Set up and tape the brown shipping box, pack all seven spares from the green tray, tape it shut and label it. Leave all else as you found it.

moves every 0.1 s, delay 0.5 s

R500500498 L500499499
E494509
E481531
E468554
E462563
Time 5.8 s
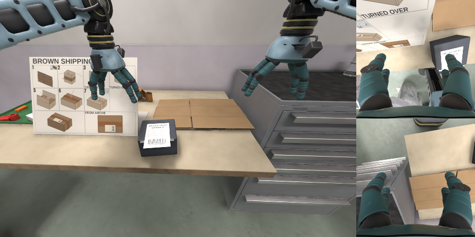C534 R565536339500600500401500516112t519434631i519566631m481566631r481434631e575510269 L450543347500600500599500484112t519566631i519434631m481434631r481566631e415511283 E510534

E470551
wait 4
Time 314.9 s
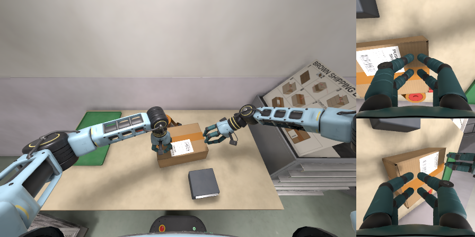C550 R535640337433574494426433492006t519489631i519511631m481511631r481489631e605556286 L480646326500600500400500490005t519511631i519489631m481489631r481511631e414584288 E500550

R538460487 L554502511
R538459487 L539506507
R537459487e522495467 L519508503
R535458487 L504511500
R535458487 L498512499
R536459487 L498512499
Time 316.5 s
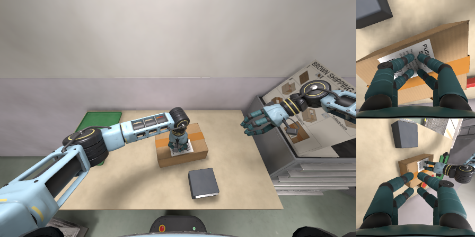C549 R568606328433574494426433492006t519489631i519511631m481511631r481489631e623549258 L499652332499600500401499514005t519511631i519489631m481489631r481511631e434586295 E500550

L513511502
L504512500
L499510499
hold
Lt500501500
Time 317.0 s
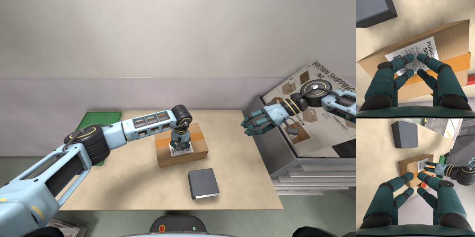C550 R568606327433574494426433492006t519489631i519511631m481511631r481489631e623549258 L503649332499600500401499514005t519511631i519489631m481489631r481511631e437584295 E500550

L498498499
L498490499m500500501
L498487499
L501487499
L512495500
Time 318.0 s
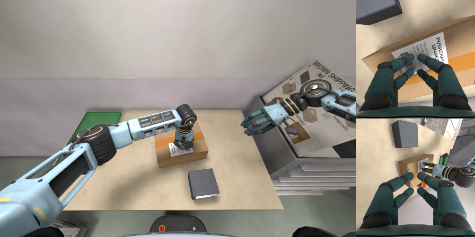C550 R567606327433574494427433493006t519489631i519511631m481511631r481489631e623549257 L506649333499600500401499514006t519511631i519489631m481489631r481511631e440584295 E500550

hold
L498507499
hold
hold
hold
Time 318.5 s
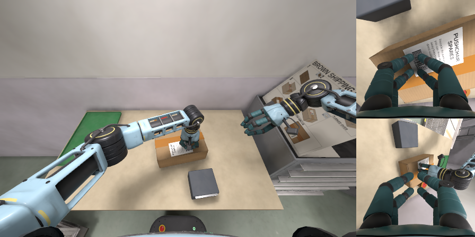C550 R567606327433574494427433493006t519489631i519511631m481511631r481489631e622549258 L512652334499600499401499514006t519511631i519489631m481489631r481511631e448584294 E500550

Li500500501m500500499
hold
R499500502
hold
Lm500500501
hold
R499499500 Lr500501501
Lt500500501
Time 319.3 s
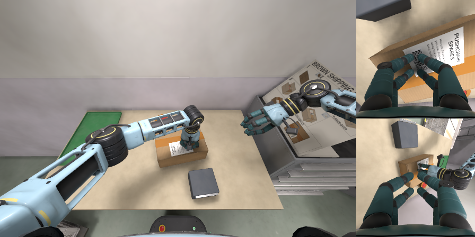C549 R567606328433574494427433492006t519489631i519511631m481511631r481489631e623549259 L513652335500600500401500514006t519511631i519489631m481489631r481511631e449584295 E500550

hold
L497502499i500499501
L498494499
L498486498
L499479498
L491475496501503500500r500500499
L479473493501508500500t500500499i500501499
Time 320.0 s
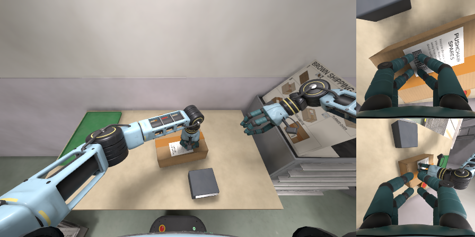C549 R567606328433574494427433492006t519489631i519511631m481511631r481489631e623549259 L513652335499600500401499514006t519511631i519489631m481489631r481511631e449584295 E500550

L461475489501517499500
L441481484500526499500
L426488480500533499500
L418492478501536499500
L416496477501537499500
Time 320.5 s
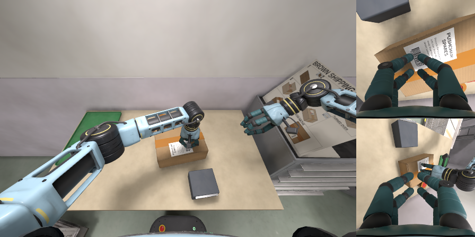C550 R567606328433574494427433492006t519489631i519511631m481511631r481489631e623549258 L511645334499600500401499516007t519511632i519488632m481489631r481511631e446582295 E500550

L416498476500537499500
L417499476500537500500
L416500476500537500500
L416500477501537500500
L416500477501538499500
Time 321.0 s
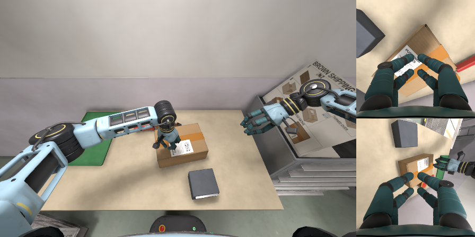C550 R567606328433574494427433492006t519489631i519511631m481511631r481489631e623549258 L485638327502600503416500555005t519511631i519489631m481489631r481511631e418580293 E500550

L431500481500531499500
L457500487500519500500
hold
hold
hold
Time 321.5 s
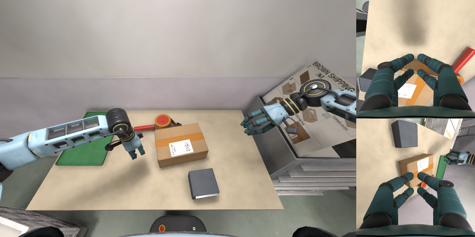C550 R568606328433574494427432492006t519489631i519511631m481511631r481489631e623549258 L450638317505600503457500590006t519511631i519489631m481489631r481511631e388572273 E500550

hold
R499499498 B501499500
B507494500
B517483501
B528472501
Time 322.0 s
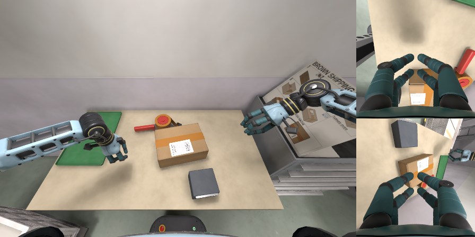C550 R568606328433574494427433492006t519489631i519511631m481511631r481489631e623549259 L436638313506600502479499598006t519511631i519489631m481489631r481511631e378566260 E500550

B535466501
B536465501
B531470502
B521479501
B509491500
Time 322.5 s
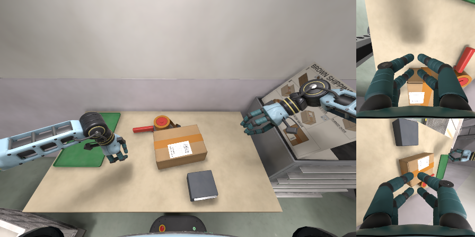C549 R568605329433574494426433492006t519489631i519511631m481511631r481489631e624549259 L437638314507600502478499598006t519511631i519489631m481489631r481511631e379566262 E500550

hold
hold
hold
hold
hold
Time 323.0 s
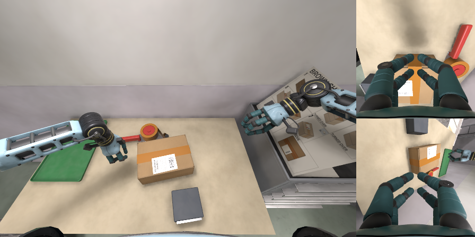C550 R567606327433573493427432493006t519489631i519511631m481511631r481489631e620548255 L434638312505600501478500598006t519511631i519489631m481489631r481511631e375565257 E500550

hold
hold
hold
hold
hold
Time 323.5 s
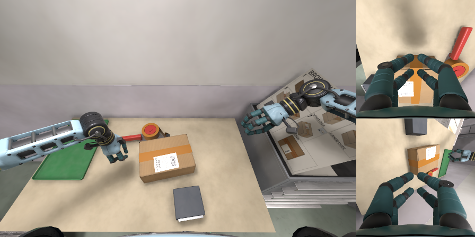C549 R568606328433574494426433493006t519489631i519511631m481511631r481489631e623549259 L436638313506600502478500598006t519511631i519489631m481489631r481511631e379566261 E500550

hold
hold
R508491497507496500500t500488500i500512500m500512500r500488500 Lt500512500i500487500m500487499r500512500
R517483496513491499500t500487500i500513500m500513500r500487500 L499501498t500524500i500475500m500476499r500524500
R523477495518488499500r500489500 L499510498500500499500t500534500i500465500m500465500r500534500
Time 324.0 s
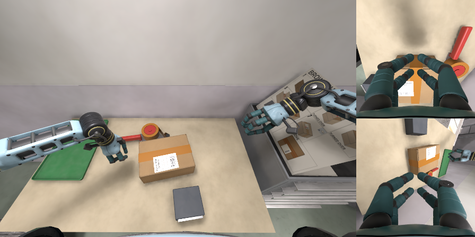C549 R568606328433574494426433492006t519489631i519511631m481511631r481489631e623549259 L436638313506600502478499598006t519511631i519489631m481489631r481511631e379566261 E500550

R525476495519486499500 L499521499500500498500t500531500i500467500m500467500r500533500
R525476496519486498500 L500529500501500497500
R525476496519486498500 L499532500501500496500
R525475496519486498500 L499533500501500496500
R525475495519486498500 L499533499501500496500
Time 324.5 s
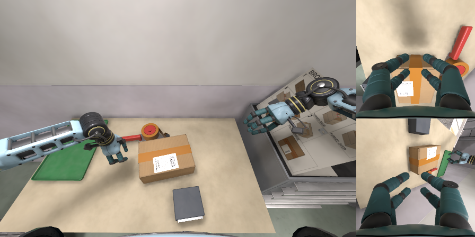C550 R571602327434575497427434482026t519479631i519521631m481520631r481479631e624549256 L436638313506600502478500598036t519527631i519475631m481475631r481525631e378566260 E500550

R525475495519486497500 L500532499501500496500t500501500
R525476495519486496500 L501532500502500496500
R525476496519486496500 L503532500502500496500
R525476496519487496500 L505532500502500495500
R524476496518486496500 L507529500501500495500
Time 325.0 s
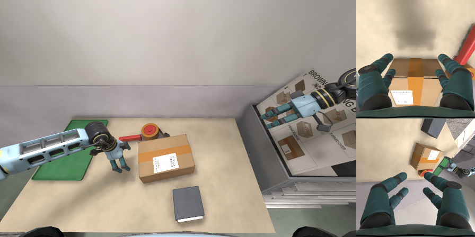C550 R582592326435576505433446449032t519476631i519524631m481524631r481476631e626550248 L436651313511599502479501598089t519552631i519447631m481447631r481553631e379569260 E500550

R524476496518486495500 L510525502501500496500
R525476496518486494500 L513517502
R525476496518486494500 L516510503501500499500
R525476495518487494500 L520504503501501499500
R524476495518487494500 L524501504501502500500
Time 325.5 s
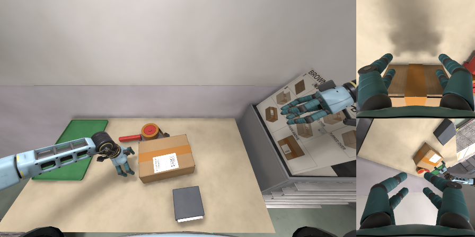C550 R594582325437576514444468424032t519476631i519524631m481524631r481476631e627551242 L437665314517598503479500598090t519553631i519447631m481447631r481553631e382575262 E500550

R524476495518486493500 L527499504501504500500e514507516
R524478496518486493500 L531499505500505500500
R525482496518486492500 L533499506500506500500
R525485496518487492500 L535499506500506500500
R525487495517487491500 L537499506501506500500r500499500
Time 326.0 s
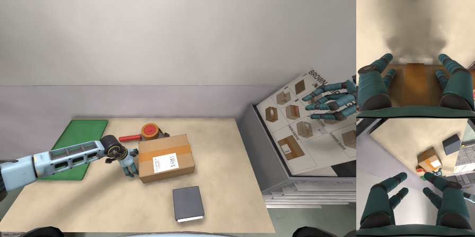C550 R605571324439576522460495409032t519476631i519524631m481524631r481476631e627552240 L444671316520598504480500598090t519553631i519447631m481447631r481553631e385580265 E500550

R525487495517487491500 L538499506501506499500
R525487495517487491500 L538499506501507499500
R524488496517487491500 L537499506500507500500
R524491496517487490500 L537499506500507500500
R524495496517487489500 L537499506500506500500
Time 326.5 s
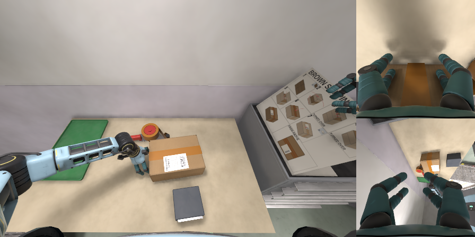C550 R616563323442576531481524405032t519476631i519524631m481524631r481476631e627551239 L457671318520598502487501599090t519553631i519447631m481447631r481554631e392584272 E500550

R524499495516487488500 L538499504
R524499495516487488500 L537499501r500499501
R524499495516487489500 L534499499501501500500
R524499495516487489500 L528499498
R524500495516487488500 L520500498r500499500
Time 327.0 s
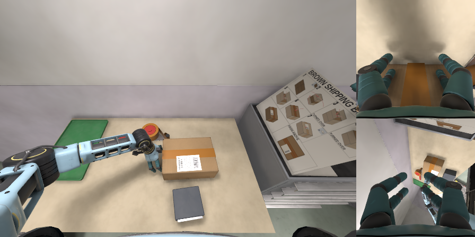C550 R627559322445574539504549413032t519476631i519524631m481524631r481476631e627551238 L474671322520598500496501600090t519553631i519447631m481447631r481553631e403588279 E500550

R524500496516487487500 L510499498
R524499496516488487500 L497497499
R524499496515488486500 L485492499
R524499495515488486500 L473483499500500501500
R523499495515488486500 L465473499500500502500e470481497
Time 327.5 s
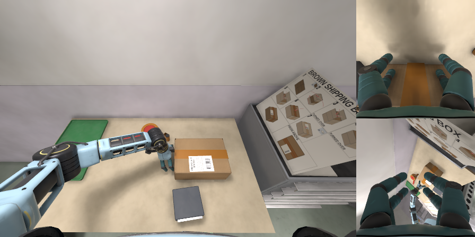C550 R638559321449572546529565430032t519476631i519524631m481524631r481476631e627551238 L488671322520598500499500600090t519553631i519447631m481447631r481553632e414591285 E500550

R523502495515488486500 L461462500500500504500r500501500
R523505496514488485500 L459455500500500505500
R524510496514489485500 L459450499499500507500
R525514496514489484500 L458450498499500507500
R525516495514489484500 L453457493499501506500
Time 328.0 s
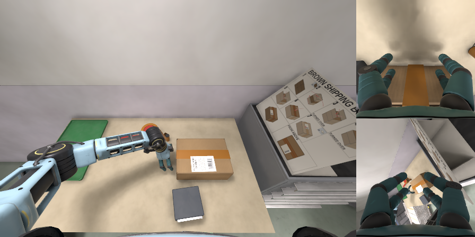C550 R649559320453570554554571454032t519476631i519524631m481524631r481476631e626550239 L484668322520598500499500600090t519553631i519447631m481447631r481552631e412590284 E500550

R524517495513489484500 L446466488
R520517497513490485500 L440473485499500502500
R515518501511491487500 L438476483499500502500
R505521510508494491500 L438477483499500502500
R494524519 L439477482499500502500
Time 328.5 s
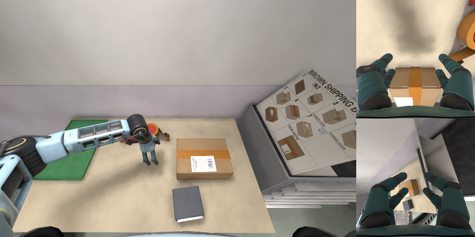C550 R660562319458567561575564481032t519476631i519524631m481524631r481476631e627550240 L467648322512599501499499600090t519553631i519447631m481447631r481553631e398579282 E500550

R487526525 L439477483499500502500
R485525525 L438477483499500502500
R488517517 L438477483499500502500
L438477482499500502500
L438476482500500502500
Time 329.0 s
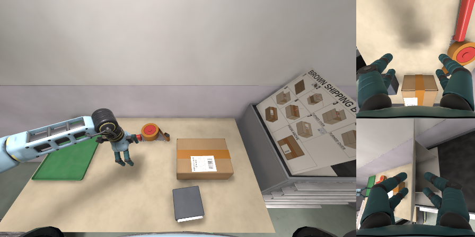C549 R668571321461564566586551502032t519476631i519524631m481524631r481476631e627550242 L442637316509600501499499600090t519553631i519447631m481447631r481553631e382569267 E500550

L442477483500500502500
L459484488
L478492494
hold
L498500499
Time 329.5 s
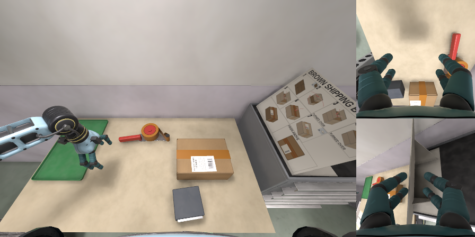C550 R663579328461564566587550502032t519476631i519524631m481524631r481476631e627551242 L416627308506600500499500600090t519553631i519447631m481447631r481553631e373557247 E500550

hold
hold
hold
hold
R499498497
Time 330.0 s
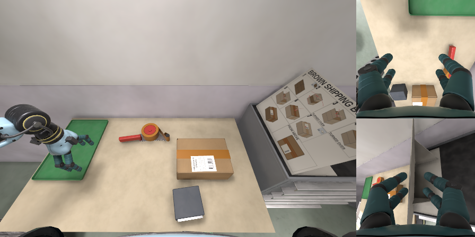C549 R663579329462564566587550502032t519476631i519524631m481524631r481476631e627551243 L403622305505600500499500600090t519553631i519447631m481447631r481553631e372551236 E500550

hold
hold
hold
R492504505500501500500
R485510512500502500500
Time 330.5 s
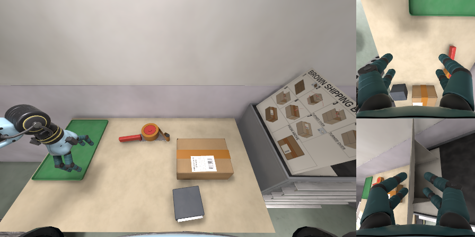C549 R663579329462564566587550502032t519476631i519524631m481524631r481476631e627551242 L403622305505600500499500600090t519553631i519447631m481447631r481553631e372551236 E500550

R483514515
R485514515
R488513514
R491512513
R494508508
hold
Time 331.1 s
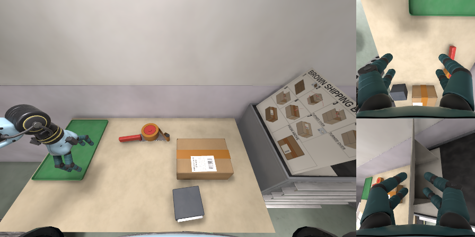C549 R661580330462564567587550501032t519476631i519524631m481524631r481476631e627552241 L403622305505600500499500600090t519553631i519447631m481447631r481553631e372551236 E500550

hold
hold
Rt500505500i500495500m500494500r500505500
hold
Rt500505500i500495500r500505500
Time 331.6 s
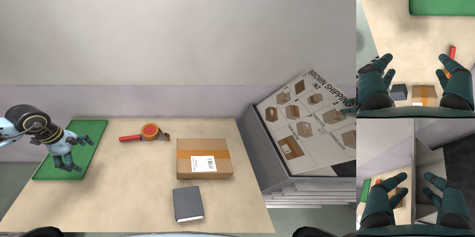C549 R657586336463564567587550500032t519476631i519524631m481524631r481476631e627552242 L403622305505600500499500600090t519553631i519447631m481447631r481553631e372551235 E500550

Rt500505500i500495500m500494500r500505500
Rt500505500i500495500m500494500r500505500
Rt500505500i500495500m500494500r500505500
Rt500505500i500495500m500494500r500505500
Rt500505500i500495500m500494500r500505500
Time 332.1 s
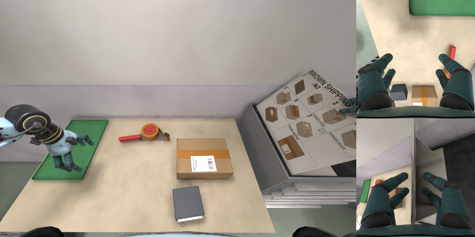C549 R656586337463564567587550500026t519479631i519521631m481520631r481479631e627552242 L403622305505600500499500600090t519553631i519447631m481447631r481553631e372551236 E500550

Rt500505500i500495500m500494500r500505500
Rt500499500i500495500m500494500r500506500
R500500499i500495500m500495500r500501500
Rt500498500i500495500
Rt500502500i500499500m500498499r500503499
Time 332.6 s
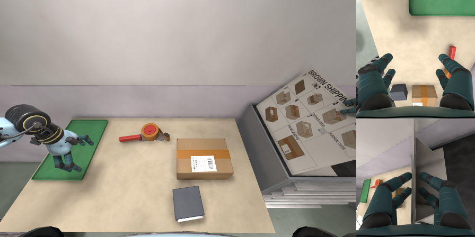C549 R656586337463564567587550500012t519486631i519515631m481512631r481485631e627552242 L403622305505600500499500600090t519553631i519447631m481447631r481553631e372551236 E500550

Rt500514494i500484491m500482490r500521490
Rt500524487i500470478m500469477r500536477
Rt500528481i500463468m500461465r500542466
R499498499t500526483i500465470m500461465 L496498498
R497489498 L479492494500500501500
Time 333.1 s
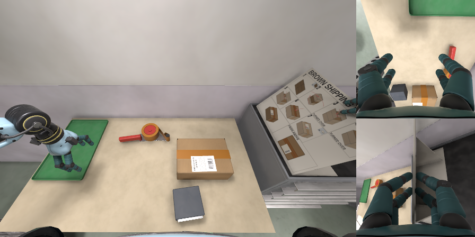C549 R656586337463564567587550500005t519487631i519508631m481505632r481488632e627552242 L403622305505600500499500600090t519553631i519447631m481447631r481553631e372551236 E500550

R493478497500501501500r500540467 L460484488
R490469497500500502500 L446479484500500501500
R487466496501500503500 L439477482500500501500
R478470495m500462467 L438477482500500502500
R468477494501500502500 L438477483
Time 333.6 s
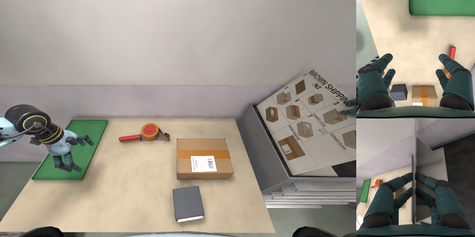C549 R656586337463565567587550500000t519492629i519504629m481503630r481491631e627552242 L403622305505600500499500600090t519553631i519447631m481447631r481553631e372551235 E500550

R452486491 L439477483500500502500e504494482
R439493489500499501500 L439477482500500502500e503498487
R429496487500495501500 L439477482500500502500
R426498487500490501500e496511476 L443479483500500502500
R426498489501486501500e497509485 L459485488
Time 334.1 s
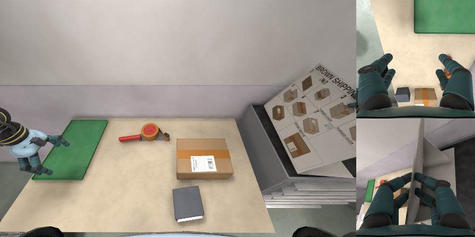C549 R652576336462564567586552500000t519491630i519503629m481503630r481491631e627552239 L382613299503600500499500600090t519553631i519447631m481447631r481553631e373545224 E500550

R427499491501483501500e498507492
R427500491500481502500
R427500491500481502500
R427500491500480502500
R427499492500480501500
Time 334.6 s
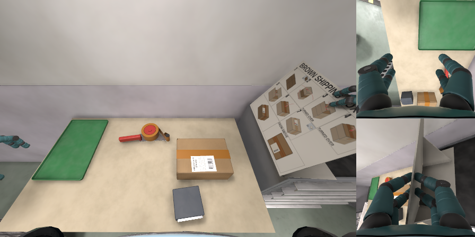C549 R627573332459564565585552503000t519491630i519503629m481503630r481491631e626556226 L356603292502600500500500600090t519553631i519447631m481447631r481553631e374543218 E500550

R427499492500480501500
R427500492500480501500
R426502493500480502500
R427504493500480502500i500466472r500541466
R427505493500481502500
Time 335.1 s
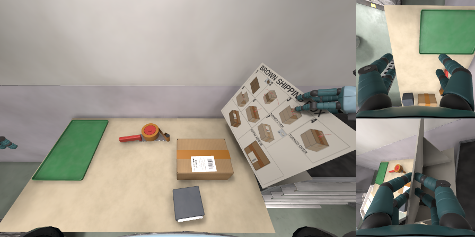C549 R596573328444564553582552524000t519491630i519503629m481503630r481491631e626557225 L351602290500600500499500600090t519553631i519447631m481447631r481553631e374543218 E500550

R427506493500481501500
R427509494500481501500 L500499498
R428512494500481501500
R429516494500482502500e483488556
R429517494500482502500e478488558
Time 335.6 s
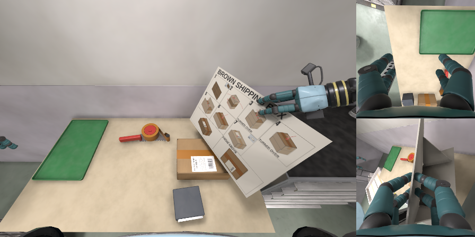C549 R564574325431564534572552546000t519491630i519503629m481503630r481491631e627553235 L351602291500600500500500600090t519553631i519447631m481447631r481553631e375543218 E500550

R430517495501483501500e472489559
R429515495501483501500e464492561
R428510495501483501500e457493560
R427505495500482501500
R427502495500482501500
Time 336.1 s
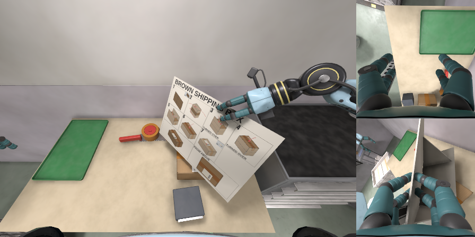C549 R532578322424564513556553564000t519491630i519503629m481503630r481491631e624548257 L351602290500600500500500600090t519553631i519447631m481447631r481553631e375543217 E500550

R427501495500483502500
R427502492500483502500
R428504489500483502500e431507536
R428507487501484502500e429509529
R428509485501484502500e426511522
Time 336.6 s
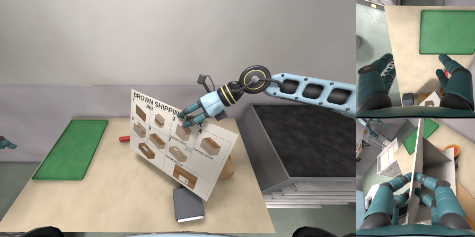C550 R501584320424564493537553576000t519491630i519503629m481503630r481491631e608543283 L351602290500600500500500600090t519553631i519447631m481447631r481553631e375543217 E500550

R428509485501484502500e421513515
R432509485500485501500
R452506488500490501500
hold
hold
